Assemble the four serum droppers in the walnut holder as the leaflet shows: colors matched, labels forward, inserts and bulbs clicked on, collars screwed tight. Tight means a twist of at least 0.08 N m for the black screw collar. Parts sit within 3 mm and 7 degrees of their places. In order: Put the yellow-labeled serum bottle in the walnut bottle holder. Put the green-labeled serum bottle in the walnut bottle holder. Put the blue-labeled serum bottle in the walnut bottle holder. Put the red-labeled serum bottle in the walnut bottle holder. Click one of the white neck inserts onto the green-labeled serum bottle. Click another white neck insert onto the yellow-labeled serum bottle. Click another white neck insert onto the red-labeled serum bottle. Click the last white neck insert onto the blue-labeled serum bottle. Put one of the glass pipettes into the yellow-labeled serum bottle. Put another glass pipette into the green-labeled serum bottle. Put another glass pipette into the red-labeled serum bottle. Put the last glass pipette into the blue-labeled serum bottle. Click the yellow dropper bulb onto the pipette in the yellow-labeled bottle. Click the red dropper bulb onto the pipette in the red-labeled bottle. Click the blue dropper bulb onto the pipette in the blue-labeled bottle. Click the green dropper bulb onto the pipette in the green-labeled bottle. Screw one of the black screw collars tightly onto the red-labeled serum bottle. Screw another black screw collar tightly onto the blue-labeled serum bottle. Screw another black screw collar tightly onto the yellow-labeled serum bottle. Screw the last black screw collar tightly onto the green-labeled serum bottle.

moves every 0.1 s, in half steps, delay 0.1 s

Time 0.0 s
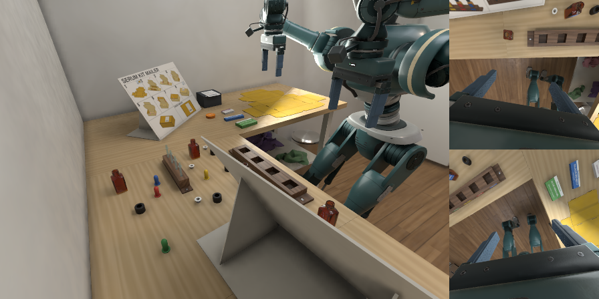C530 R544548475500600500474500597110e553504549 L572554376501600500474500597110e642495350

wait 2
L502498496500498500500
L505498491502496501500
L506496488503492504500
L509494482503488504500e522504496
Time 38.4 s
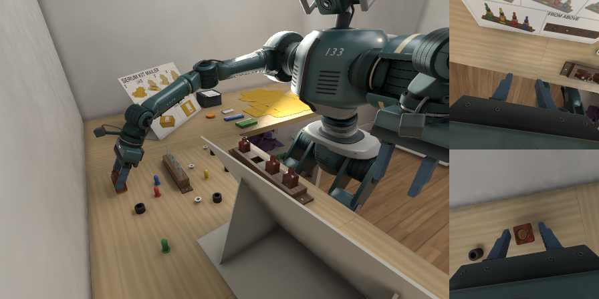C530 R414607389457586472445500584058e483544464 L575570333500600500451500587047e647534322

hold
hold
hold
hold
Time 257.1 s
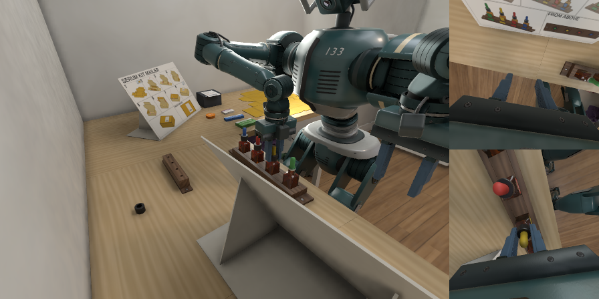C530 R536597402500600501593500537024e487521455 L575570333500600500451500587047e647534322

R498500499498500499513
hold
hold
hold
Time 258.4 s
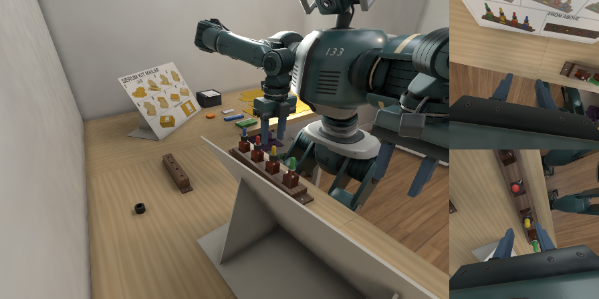C530 R533580401499600502590500544043e488513459 L575570333500600500451500587047e647534322

R432492481509466505500
R427504481507464507500
R430508480507466507500
R433512482507466507500
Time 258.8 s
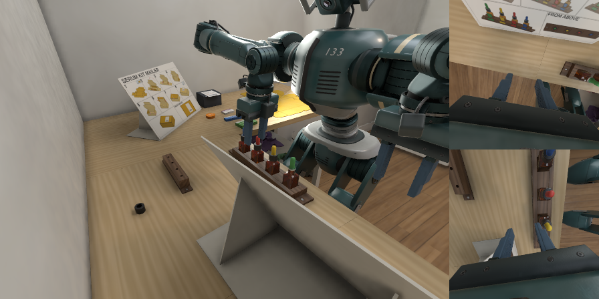C530 R518579397494600507576500565043e487514459 L575570333500600500451500587047e647534322

R436516482506464509500
R436516482506464509500
R436516482506464509500
R439518481505464510500
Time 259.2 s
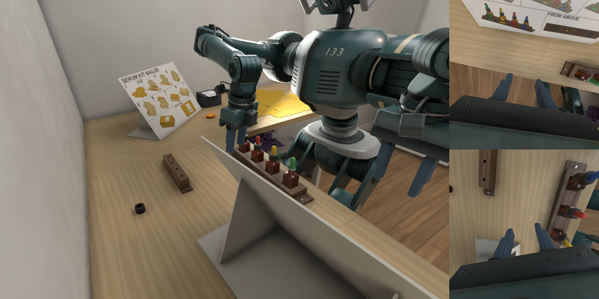C530 R504582392487599510557500582043e487517458 L575570333500600500451500587047e647534322

R441518482505464510500
R441518482504466509500
R442518480504466509500
R442518480503464511500
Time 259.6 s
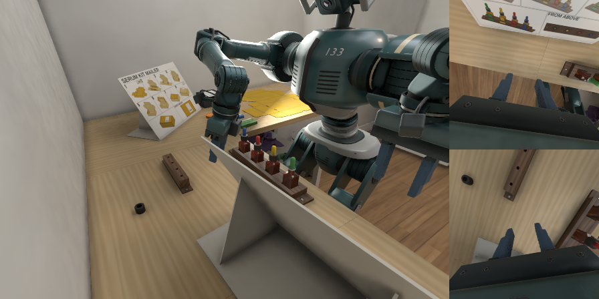C530 R491586388478597508533500594043e487519456 L575570333500600500451500587047e647534322

R442518480501464510500
R442518480501466510500
R442520480500466512500
R442520480500464512500
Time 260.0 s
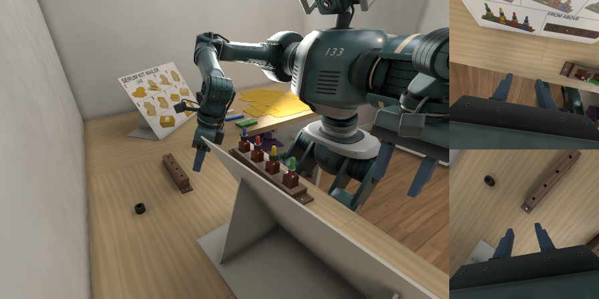C530 R479590384469595502507500600043e487522456 L575570333500600500451500587047e647534322

R442520480498464511500
R440520479498464511500
R440520479498466511500
R439522477498466511500
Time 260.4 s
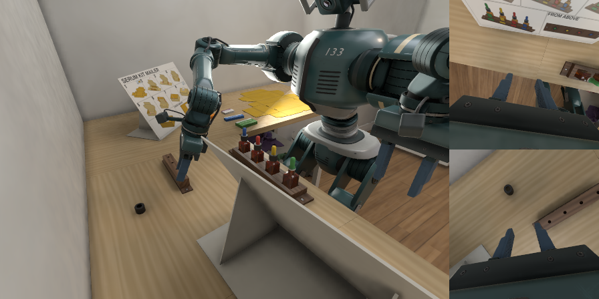C530 R466594379462592492480500598043e486525457 L575570333500600500451500587047e647534322

R439522477496464510500
R438524476496464510500
R435522476496466510500
R433524475495466509500
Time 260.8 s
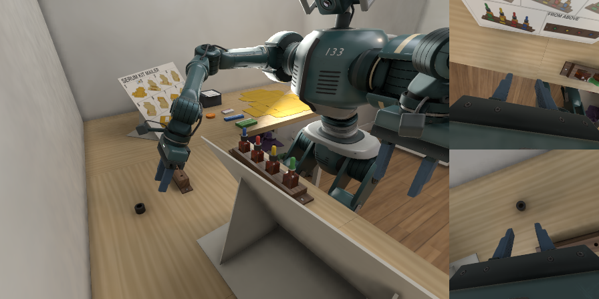C530 R452599374460589480455500589043e485530457 L575570333500600500451500587047e647534322

R436524475493466507500
R447520479494474506500
R462514486497482505500
R479506492498490503500
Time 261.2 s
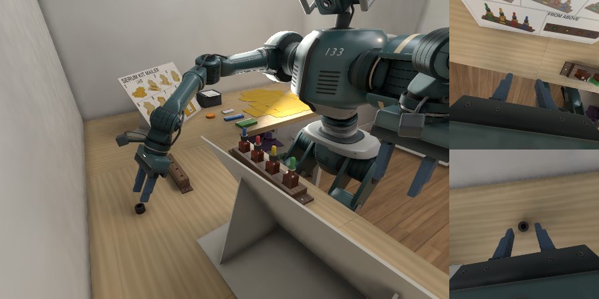C530 R440604369461586468437500577043e485538456 L575570333500600500451500587047e647534322

hold
R501500498
hold
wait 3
R501512494
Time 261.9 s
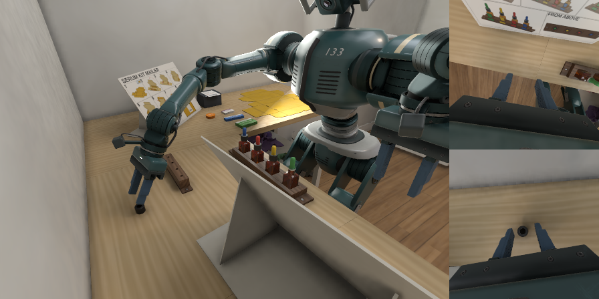C530 R438605368461586466435500576043e486540455 L575570333500600500451500587047e647534322

R503524488
R503532488
R500532496
R501526498
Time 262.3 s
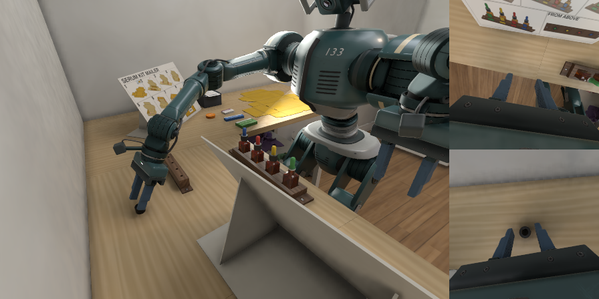C530 R438609366461586466435500576043e488543452 L575570332500600500451500587047e647534322

R500518500
R500510500
hold
hold
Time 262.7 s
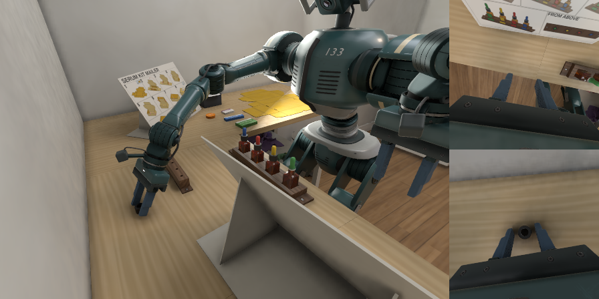C530 R438613366461586466435500576043e489545451 L575570333500600500451500587047e647534322

R500500500500500500471
hold
hold
hold
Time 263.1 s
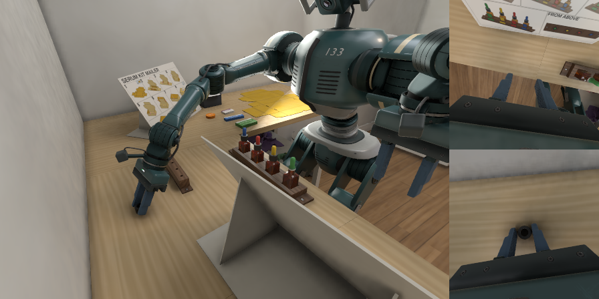C530 R438613366461586466435500576026e489545451 L575570333500600500451500587047e647534322

hold
hold
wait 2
R502482501
R509462501500498500500
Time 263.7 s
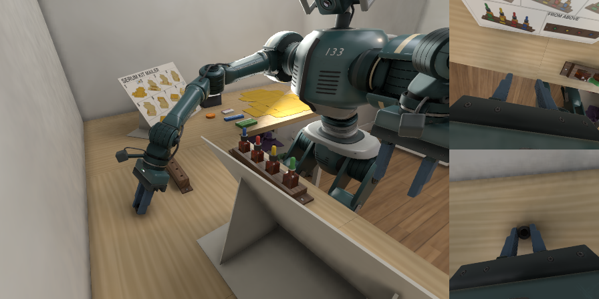C530 R438613366461586466435500576024e489545451 L575570333500600500451500587047e647534322

R531448503500496500500
R560446506500494500500
R581448513500492500500
R597452515500490500500e485440540
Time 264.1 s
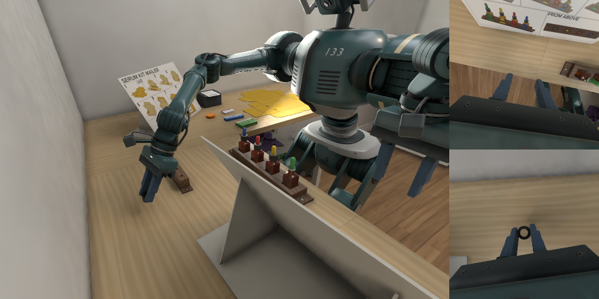C530 R447602367462585465432500573024e485537457 L575570333500600500451500587047e647534322

R603456516501488498500
R604460515501488498500
R607462514501488498500
R608464515501488498500
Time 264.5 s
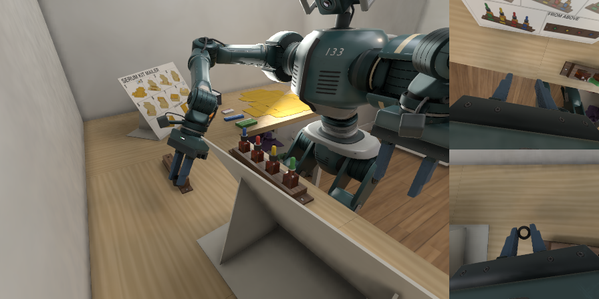C530 R469592371465585462426500567024e482526464 L575570333500600500451500587047e647534322

R608466515500488500500
R608468515500486500500
R611470514501486498500
R611472514501488498500
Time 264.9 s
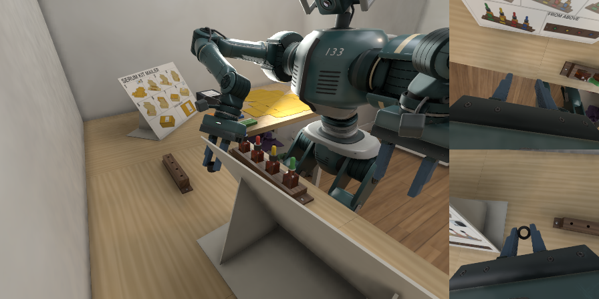C530 R493585375469585458420500560024e483518466 L575570333500600500451500587047e647534322

R611476514500488500500
R611480514500486500500
R612484517501488498500
R612486517501488498500
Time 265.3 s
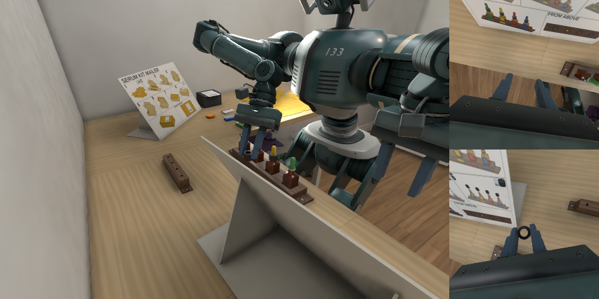C530 R517580379473585456415500552024e486513461 L575570333500600500451500587047e647534322

R612496517500488500500e533480450
R605504516500490500500
R584510512500494500500
R557514507501496498500
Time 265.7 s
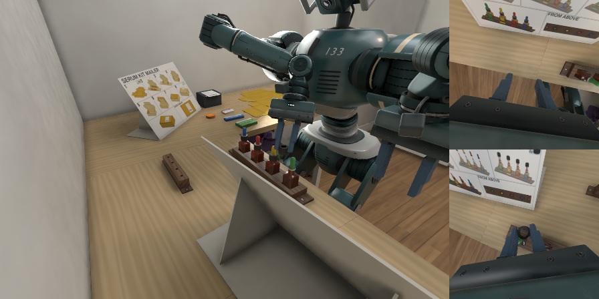C530 R540579383476586454411500545024e493509451 L575570333500600500451500587047e647534322

R528510503
R509502501500498500500
R502500501
hold
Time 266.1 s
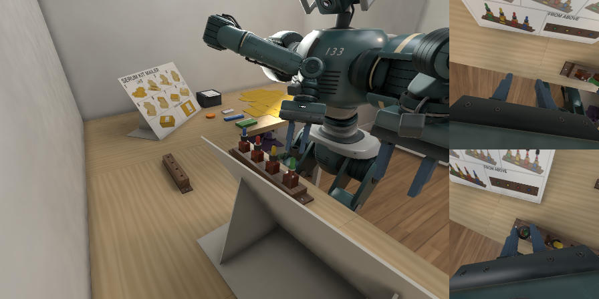C530 R545581383477586454410500544024e497510446 L575570333500600500451500587047e647534322

hold
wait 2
R498510499
R496520500
R498528499
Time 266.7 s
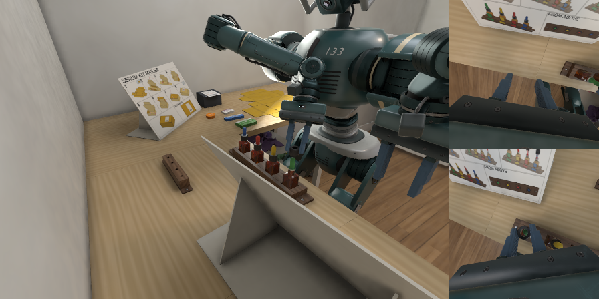C530 R545582383477586454410500544024e496510446 L575570333500600500451500587047e647534322

R500532500
R500534500
R500532500
R498530499
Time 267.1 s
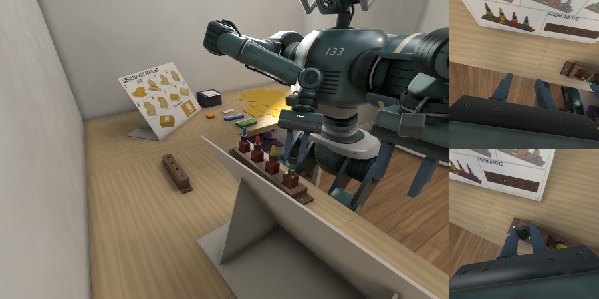C530 R545588383477586454410500544024e496514444 L575570333500600500451500587047e647534322

R500528500
R500520500
R500514500
hold
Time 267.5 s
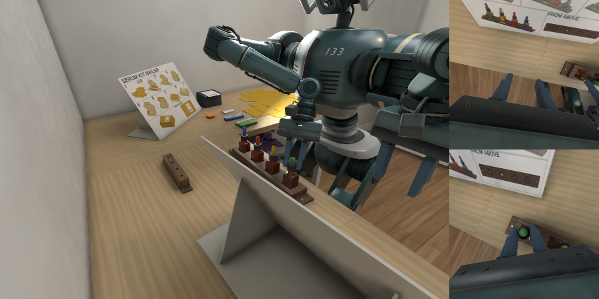C530 R545594383477586454410500544024e497517442 L575570333500600500451500587047e647534322

hold
R500504500
R500500500
hold
R500500500500500500517
hold
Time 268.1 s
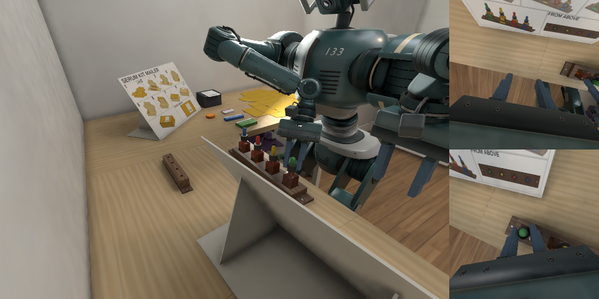C530 R545594383477586454410500544024e497517442 L575570333500600500451500587047e647534322

hold
hold
R500498500501500498500
R499492502507500497500
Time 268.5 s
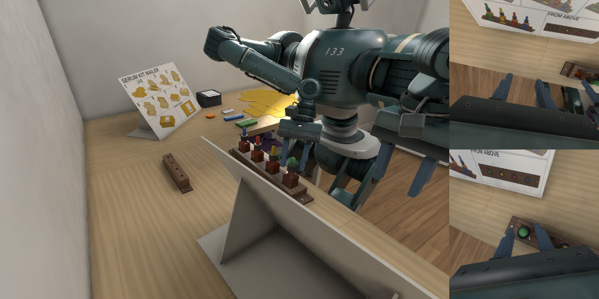C530 R545594383477586454410500544041e497517442 L575570333500600500451500587047e647534322

R499486502513500494500
R500484500523500489500
R502486501530500486500
R501488503531500484500
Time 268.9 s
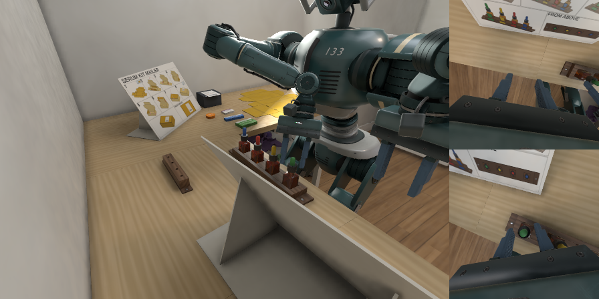C530 R545591383483592465410500544041e496516443 L575570333500600500451500587047e647534322

R501490503532500482500
R502492504534500483500
R502494504531500484500
R501496503525500487500
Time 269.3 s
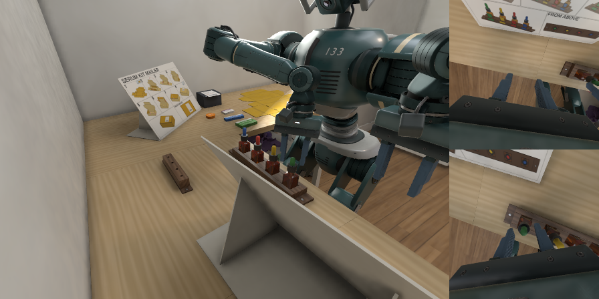C530 R545589384494599489410500544041e496517443 L575570333500600500451500587047e647534322

R501496503517500492500
R502498501509500496500
hold
hold
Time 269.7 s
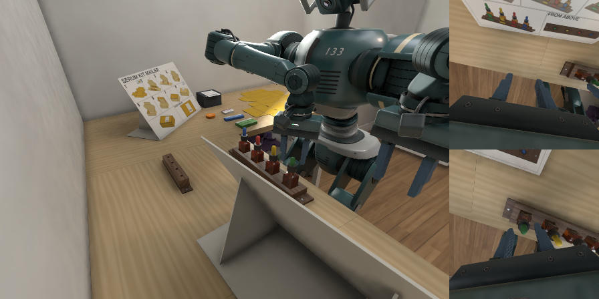C530 R545588384500600500410500544041e497520441 L575570333500600500451500587047e647534322

hold
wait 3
R500510500
R498520499
R499526497
